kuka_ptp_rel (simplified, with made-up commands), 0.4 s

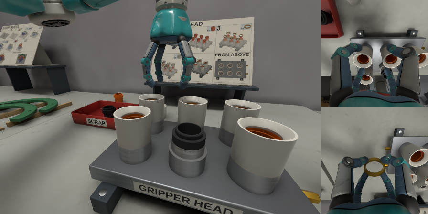R joints 89 44 -63 112 98 -97 24, 384 -100 181, 1 1 -100, 45 89 1, 43, tips 0 -27 123, 27 0 123, 0 29 123, -29 0 123. L joints 82 58 -59 116 -82 98 48, 405 194 176, 1 0 -100, 89 -46 1, 76, tips 0 44 123, 44 0 123, 0 -45 123, -44 0 123. Torso joints 407. Base. Head 34 21. Camera 155 52 218, 78 52 -35, 56 -83 0

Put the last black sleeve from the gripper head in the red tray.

R: GRIP(28.0)
R: SET_index({index_x 0.0, index_y 0.0, index_z 1.0})
R: SET_middle({middle_x -1.0, middle_y -0.9, middle_z 0.0})
R: SET_ring({ring_x 0.6, ring_y 1.0, ring_z 0.1})
L: PTP_REL {A1 3.21, A2 -9.27, A3 -1.49, A4 10.02, A5 0.59, A6 -1.24, A7 19.52}
L: GRIP(75.8)
